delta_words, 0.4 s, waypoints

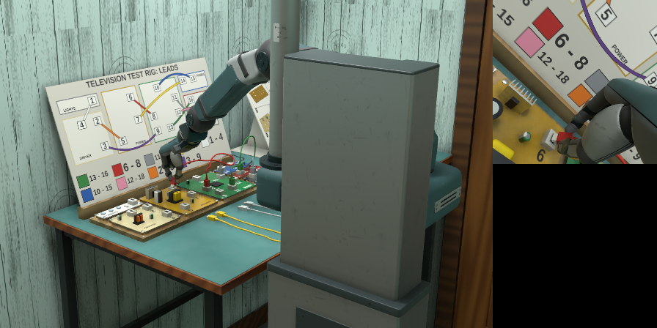R -201 641 1833, 3 99 14, -73 -7 68, 2, tips 15 34 125, 17 58 126, 7 45 63. Base. Camera 698, 0 31 95, 100 0 0

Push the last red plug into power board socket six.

R left 4 near 7 ccw 1 close 2t501515495i502487495m500500500 B500500500
